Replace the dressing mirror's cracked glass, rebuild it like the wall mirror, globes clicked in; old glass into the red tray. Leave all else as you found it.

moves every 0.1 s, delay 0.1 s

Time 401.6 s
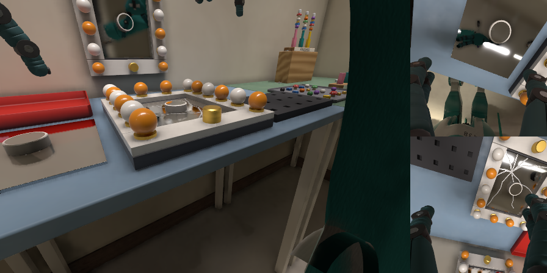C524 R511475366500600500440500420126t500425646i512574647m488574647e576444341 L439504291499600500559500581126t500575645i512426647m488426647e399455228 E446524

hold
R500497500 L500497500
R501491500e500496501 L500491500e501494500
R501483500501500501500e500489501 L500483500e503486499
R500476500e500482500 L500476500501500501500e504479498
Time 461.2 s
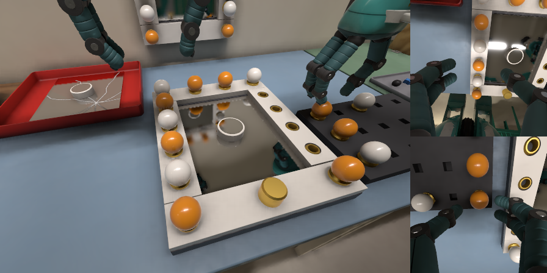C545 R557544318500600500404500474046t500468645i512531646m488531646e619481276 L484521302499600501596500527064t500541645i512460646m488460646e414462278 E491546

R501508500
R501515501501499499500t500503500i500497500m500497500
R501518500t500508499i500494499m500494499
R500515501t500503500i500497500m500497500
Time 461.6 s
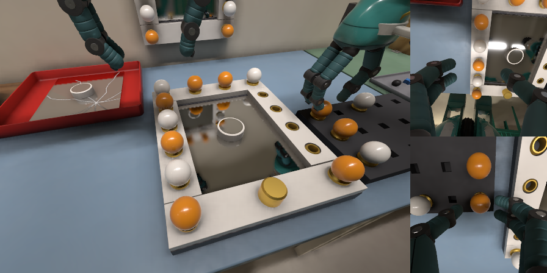C545 R557549318501600500404501473041t500471645i512529646m488529646e619483276 L484521302499600501596500527064t500541645i512460646m488460646e414462278 E491546

R500510500t500509500i500490500m500490500
R500505500t500508501
Rt500510497i500493498m500493498
Rt500520492i500485495m500485495
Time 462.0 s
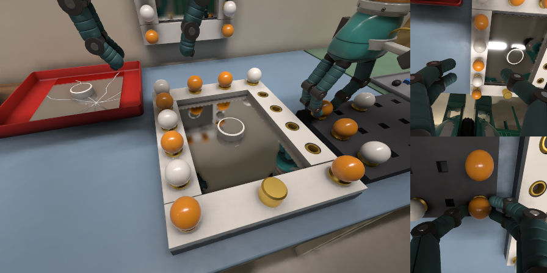C545 R557552318501600501404501473028t500478646i512522647m488522647e618484275 L484520302499600501596500527064t500541645i512460646m488460646e414462278 E491546

Rt500529484i500477490m500477490
R500498500t500528486m500478491
R500490500t500528486i500477491m500476491
R498480501t500527487
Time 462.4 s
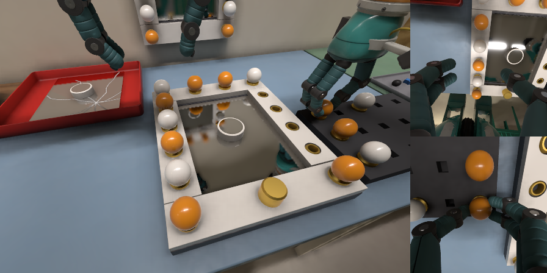C545 R557551318501600500404501473024t500480644i512521646m488521646e618484275 L484521302499600501596500527064t500541645i512460646m488460646e414462278 E491546

R492472505
R483469510499500501500
R472477517
R463488522500500501500
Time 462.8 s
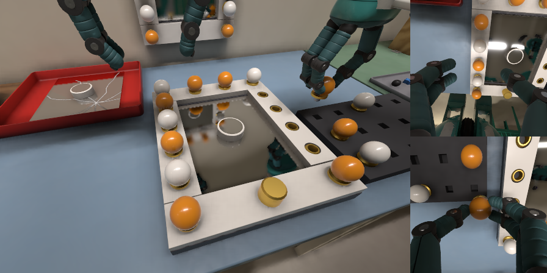C545 R552539321500600500404500473024t500480644i512521646m488521646e616481279 L484520302499600501596500527064t500541645i512460646m488460646e414462278 E491546

R458498524500500501500
R460504524500500502500
R470510518
R482514510
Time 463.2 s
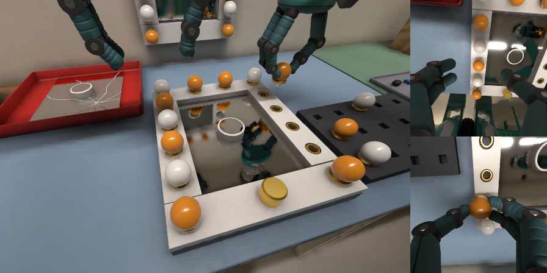C545 R535539331498600499404498473024t500480644i512521646m488521646e601484289 L484521302499600501596500527064t500541645i512460646m488460646e414462278 E491546

R493510504
hold
hold
R500500500
R500501500
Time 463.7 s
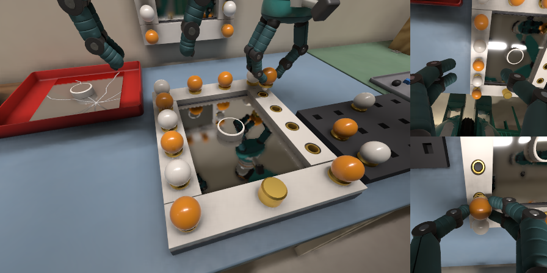C545 R532542333498600500404498473024t500480644i512521646m488521646e596486291 L484520302499600501596500527064t500541645i512460646m488460646e414462278 E491546

R500505501
R500509501
R500513500499501500500
R501514500
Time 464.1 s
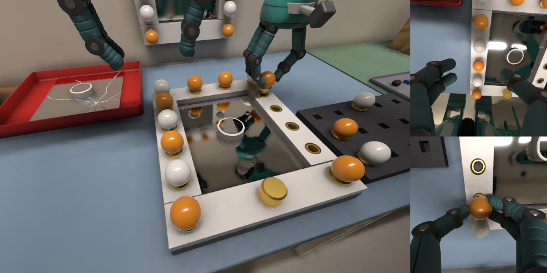C545 R532545333498600500404498473024t500480644i512521646m488521646e596487291 L484521302499600501596500527064t500541645i512460646m488460646e414462278 E491546

R501510500500500500500
hold
R500501500
hold
R500503500
R500511500
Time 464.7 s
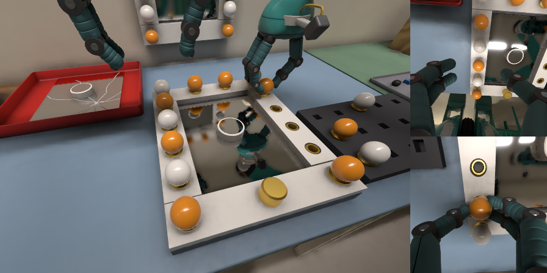C545 R532548333498600499404498473024t500480644i512521646m488521646e596489291 L484521302499600501596500527064t500541645i512460646m488460646e414462278 E491546

R500519500
R501519499
R501516500
R501507500
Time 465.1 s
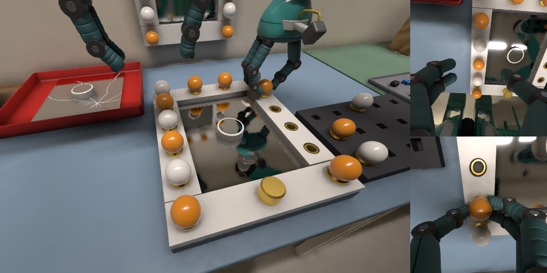C545 R532549334497600500404497473023t500481643i512521645m488520645e595490291 L484521302499600501596500527064t500541645i512460646m488460646e414463279 E491546

R501499500
R501497500
hold
hold
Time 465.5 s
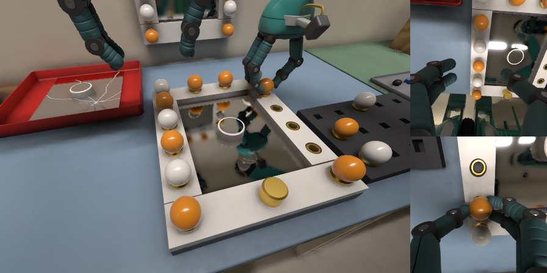C545 R532548333498600499404497473024t500481644i512521646m488521646e596489290 L484520302499600500596500527064t500541645i512460646m488460646e414462278 E491546

hold
R500499500t500521491i500482494m500482494
R500500500t500507497i500494498m500494498
Rt500499500i500501500m500501500
Rt500498500i500502500m500502500
Rt500497500i500503500m500503500
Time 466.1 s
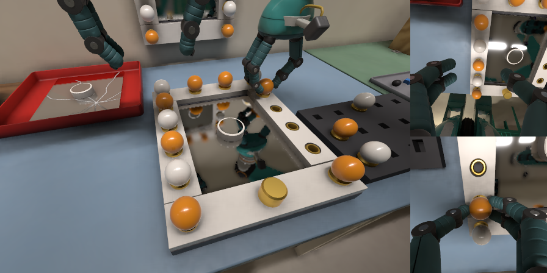C545 R532548333498600499404498473026t500479644i512522646m488522646e596489290 L484520302499600501596500527064t500541645i512460646m488460646e414462278 E491546

R500499500t500496500i500503500m500503500
R500491500t500492501i500507500m500507500
R502482500t500492501
R513478498
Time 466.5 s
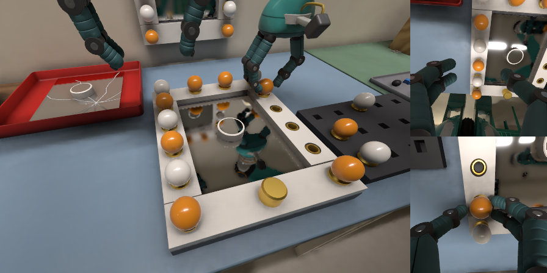C545 R532547333498600499404498473034t500475644i512526646m488526646e596488291 L484520302499600501596500527064t500541645i512460646m488460646e414462278 E491546

R526479495
R537486493
R544493493500500499500t500499500
R547498492
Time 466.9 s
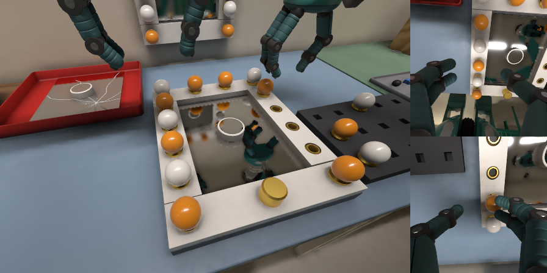C545 R542538331498600500404498473045t500469645i512531646m488531646e604483287 L484520302499600501596500527064t500541645i512460646m488460646e414462278 E491546

R547499492500500499500
R547500492
R546502492500500499500
R546505492
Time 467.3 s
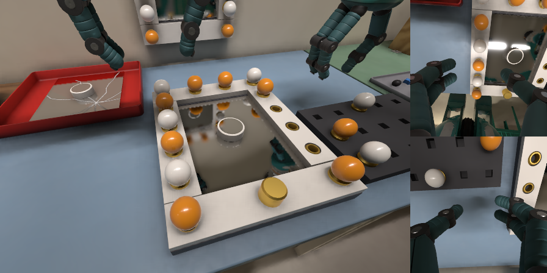C545 R562538328499600500404499473045t500469645i512531646m488531646e618478277 L484520302499600501596500527064t500541645i512460646m488460646e414462278 E491546

R544508493
R532512495500500499500
R518515497
R508511499
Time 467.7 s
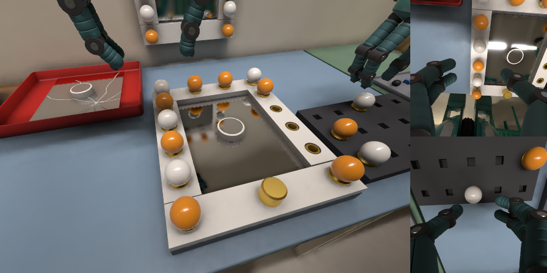C545 R580541325500600500404500473045t500469645i512531646m488531646e627474267 L484520302499600501596500527064t500541645i512460646m488460646e414462278 E491546

hold
hold
hold
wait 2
R499500500
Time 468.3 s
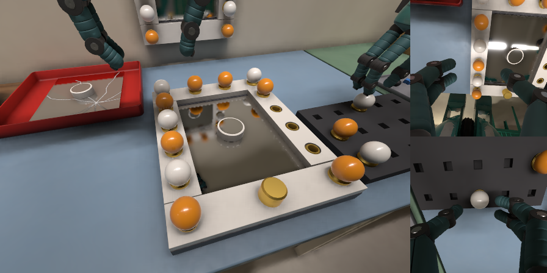C545 R582544325500600500404500473045t500469645i512531646m488531646e628474266 L484520302499600501596500527064t500541645i512460646m488460646e414462278 E491546

hold
R499500500
hold
hold
R501509500
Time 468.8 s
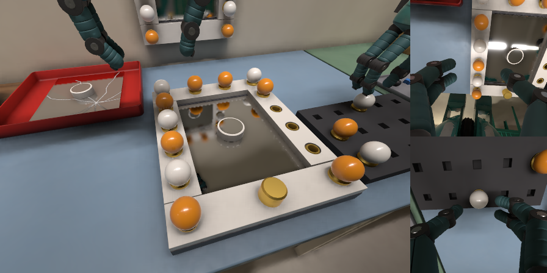C545 R582544325500600500404500473045t500469645i512531646m488531646e628475266 L484520302499600501596500527064t500541645i512460646m488460646e414462278 E491546

R502517501t500502500i500497500m500497500
R502520500t500506499i500495499m500495499
R501516500t500502500i500497500m500497500
R500510500t500509501i500491501m500491501
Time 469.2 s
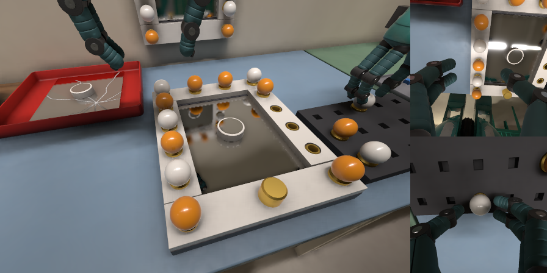C545 R582550325500600500404500473040t500472645i512528646m488528646e627477266 L484521302499600501596500527064t500541645i512460646m488460646e414462278 E491546

R500504500t500510501i500490501m500489501
R500501500i500489500
Rt500509497i500492498m500492498
Rt500520491i500485494m500485494
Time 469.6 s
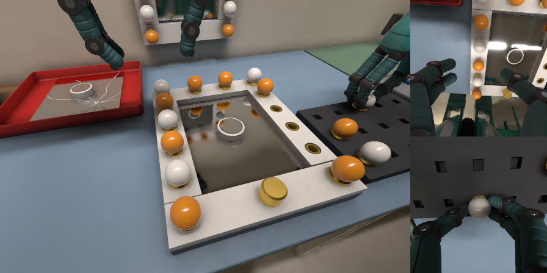C545 R582552325500600500404500473027t500478646i512521647m488521648e627478267 L484520302499600501596500527064t500541645i512460646m488460646e414462278 E491546

R500499500t500531484i500477490m500477489
R500490500t500530485i500477490
R498480500t500530485i500475490m500475490
R488472499
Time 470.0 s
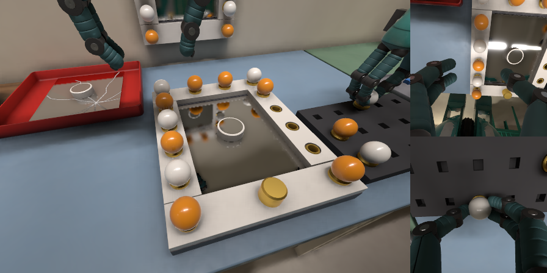C545 R582549325500600500404500473023t500480645i512520646m488520646e627478266 L484521302499600501596500527064t500541645i512460646m488460646e414462278 E491546

R475470497499500501500e494489510
R460477496
R450487495
R445497494499500501500
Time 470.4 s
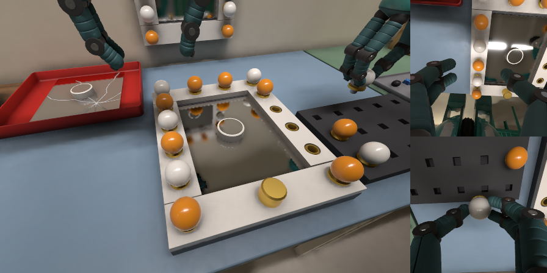C545 R566539323500600499404499473023t500480645i512520646m488520647e622476273 L484521302499600501596500527064t500541645i512460646m488460646e414463278 E491546

R444499494
R444503494500500501500
R447506494500500501500
R460510496
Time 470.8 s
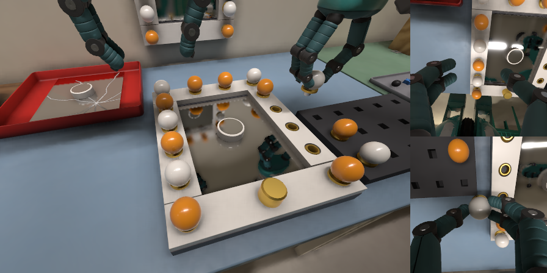C545 R545539321498600499404498473023t500480645i512520646m488520647e613481281 L484521302499600501596500527064t500541645i512460646m488460646e414462278 E491546

R476513497500500501500
R489509499
R497504500
hold
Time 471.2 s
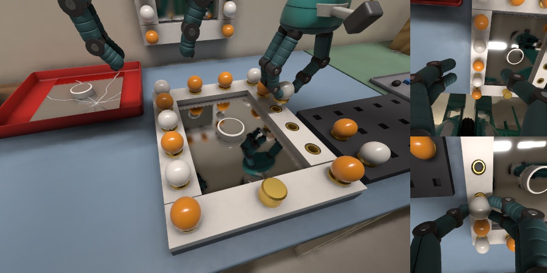C545 R536543320498600499404497473023t500480645i512520646m488520647e604486286 L484521302499600501596500527064t500541645i512460646m488460646e414462278 E491546

hold
hold
hold
R501500500
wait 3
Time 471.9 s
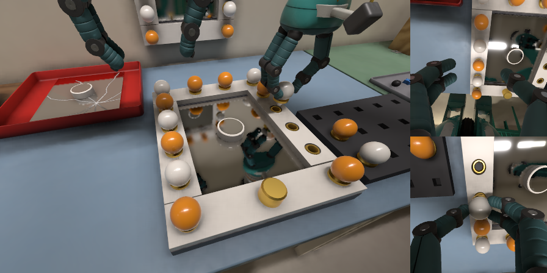C545 R536543320497600499404497473023t500480645i512520646m488520647e604486286 L484521302499600501596500527064t500541645i512460646m488460646e414462278 E491546

R499504500
R498508501
R499513500500500499500
R500514500
R500510500
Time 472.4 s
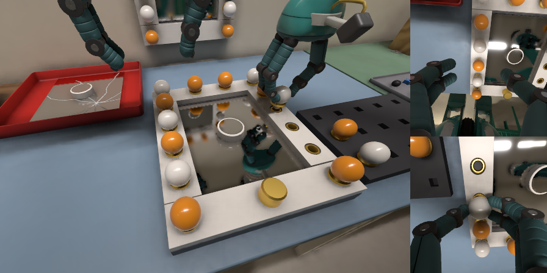C545 R536546320498600499404498473023t500480645i512520646m488520647e604488286 L484521302499600501596500527064t500541645i512460646m488460646e414462278 E491546

hold
hold
hold
R500510501
R501518501
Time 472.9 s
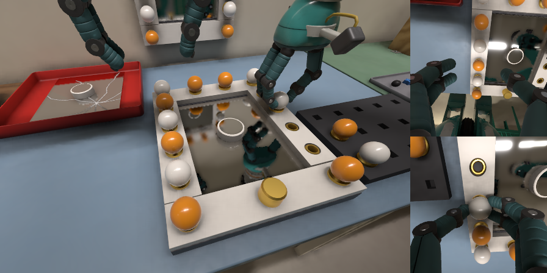C545 R536548320498600499404498473023t500480645i512520646m488520647e603489286 L484521302499600501596500527064t500541645i512460646m488460646e414462278 E491546

R501519500500500500500
R501516500
R501507501
R501498500
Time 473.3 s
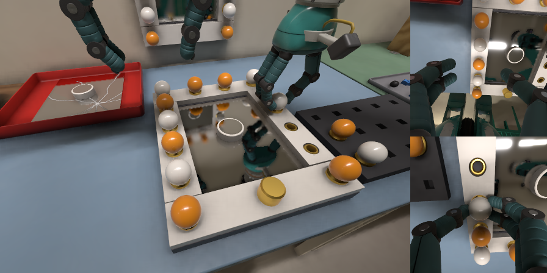C545 R536550321497600500404498473023t500480644i512520646m488520646e603490286 L484521302500600501596500527064t500541645i512460646m488460646e414463279 E491546

R501497501
hold
hold
R500498501
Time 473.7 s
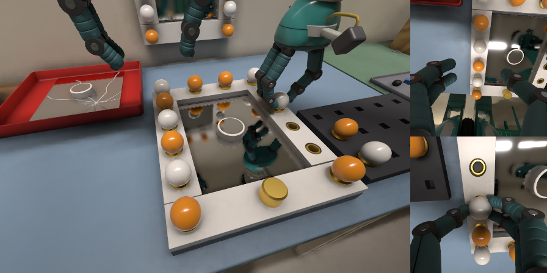C545 R536548320498600499404498473023t500480644i512521646m488520647e604489286 L484520302499600501596500527064t500541645i512460646m488460646e414462278 E491546

Rt500523490i500481493m500481493
Rt500508497i500493498m500493498
R500499501t500499500i500501500m500501500
Rt500498500i500502500m500502500
Rt500497500i500503500m500503500
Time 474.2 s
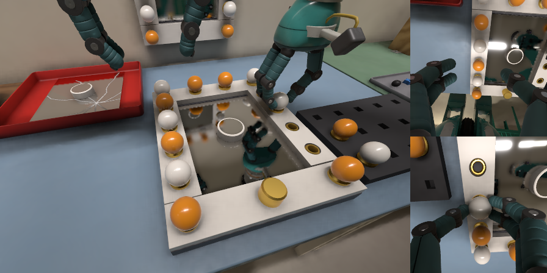C545 R536548320498600499404498473027t500478645i512522647m488522647e604489286 L484521302499600501596500527064t500541645i512460646m488460646e414462278 E491546

Rt500496500i500503500m500504500
R500499500t500491500i500508499m500509499
R500491500t500492501i500508500
R502482498i500505500m500505500
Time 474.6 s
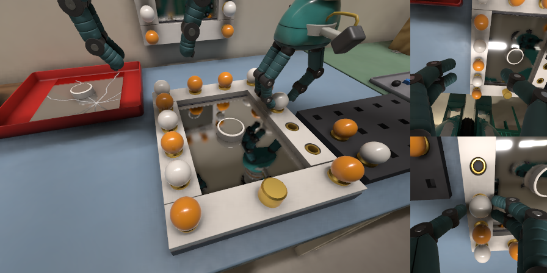C545 R536548320498600499404498473038t500472645i512528647m488527647e603489286 L484521302499600501596500527064t500541645i512460646m488460646e414462278 E491546

R511478492m500502500
R522479485500500499500
R532486479t500499500
R539494475500500499500
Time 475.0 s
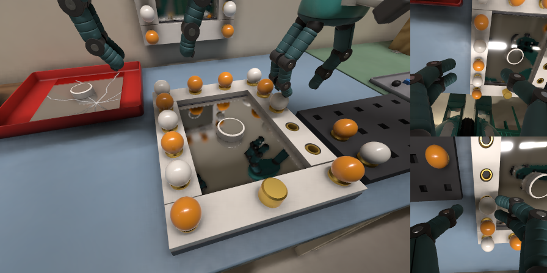C545 R542539316499600500404499473046t500469646i512531647m488531647e609484284 L484521302499600501596500527064t500541645i512460646m488460646e414462278 E491546

R541502473
R538508475500500499500
R527513482
R515515490
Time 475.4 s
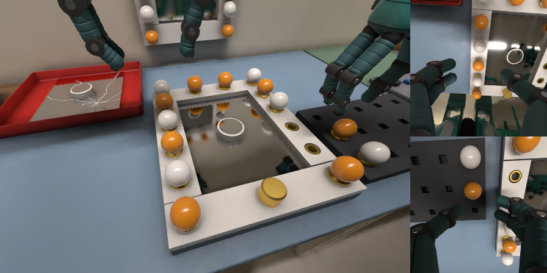C545 R558540305500600501404500473046t500468646i512531647m488531647e623478271 L484521302499600501596500527064t500541645i512460646m488460646e414462278 E491546

R506511496
hold
hold
hold
R499509501499500499500
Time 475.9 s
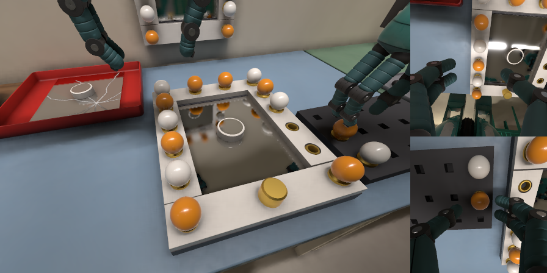C545 R561544304500600500404500473046t500468646i512531647m488531647e626478267 L484521302499600501596500527064t500541645i512460646m488460646e414462278 E491546

R499517503499501499500t500503500i500497500m500497500
R499519502t500508498i500494499m500494499
R500516501t500503500i500497500m500497500e498505501
R500510500t500509500i500490500m500490500
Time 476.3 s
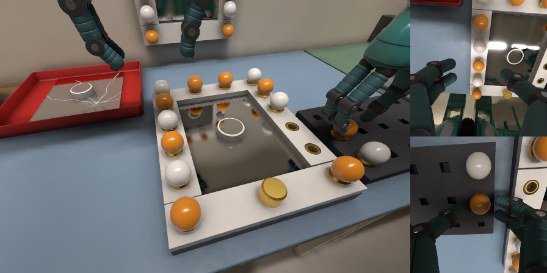C545 R561549304501600499403501474042t500470645i512529647m488529646e625481268 L484521302499600501596500527064t500541645i512460646m488460646e414462278 E491546

R500504500t500510501i500489501m500489501
Rt500509498i500493499m500493499
Rt500499500i500499500m500500499
Rt500512495i500491496m500491496
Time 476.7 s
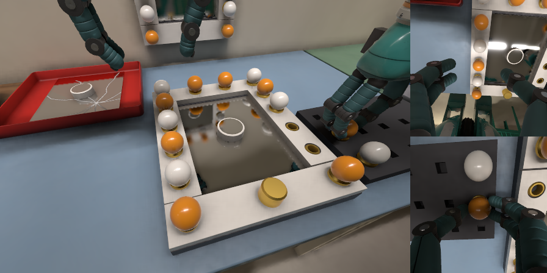C545 R561552304501600499403501474027t500478646i512522647m488521647e625482268 L484521302499600501596500527064t500541645i512460646m488460646e414462278 E491546

R500499500t500523490i500481493m500482493
R500490500t500532485i500475490m500476491
R500481500t500530485
R500477501
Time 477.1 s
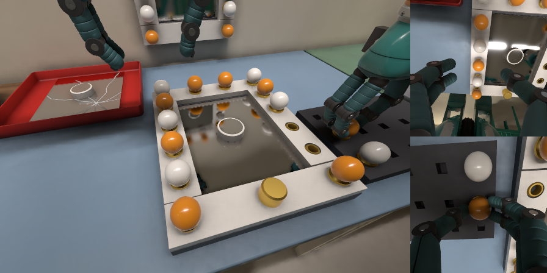C545 R561550304501600499403501474024t500480644i512520646m488520646e625481268 L484521302499600501596500527064t500541645i512460646m488460646e414462278 E491546

R500478500t500528486
R497480500m500476491
R493482501499500501500
R487489502
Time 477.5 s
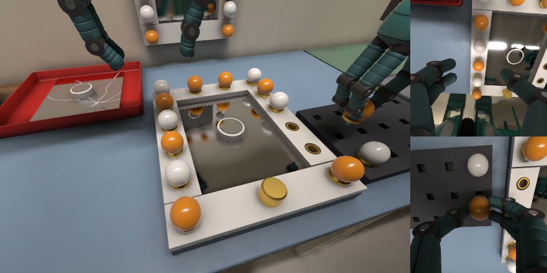C545 R560541304501600500403501474023t500480644i512520646m488520646e626477269 L484521302499600501596500527064t500541645i512460646m488460646e414462278 E491546

R482495503
R478500502
R478500502
R478500502500499501500
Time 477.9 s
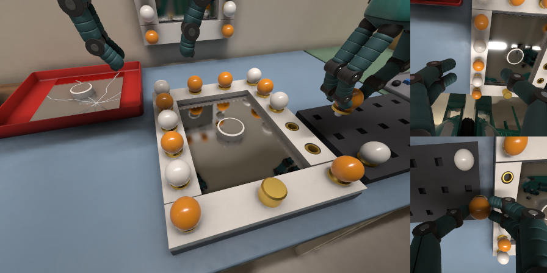C545 R553538305500600499403499474023t500480644i512520646m488520646e621479274 L484521302499600501596500527064t500541645i512460646m488460646e414462278 E491546

R479500503
R479501503500500501500
R480503503
R485510501
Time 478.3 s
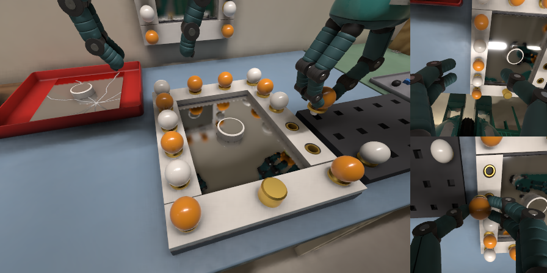C545 R544538306499600499404498473023t500480644i512520646m488520646e614483280 L484521302499600501596500527064t500541645i512460646m488460646e414462278 E491546

R492516500
R498512500500500501500
R500504501
hold
